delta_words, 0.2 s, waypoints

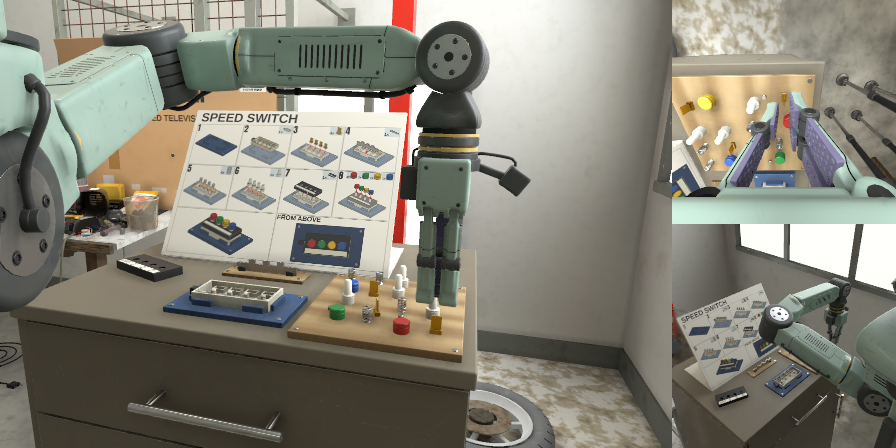R 120 187 518, -1 100 0, -29 0 -96, 13. Base. Camera 246, 0 22 98, 100 -1 0

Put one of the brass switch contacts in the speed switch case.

R right 1 down 3 away 1 tipaway 0 B500500500
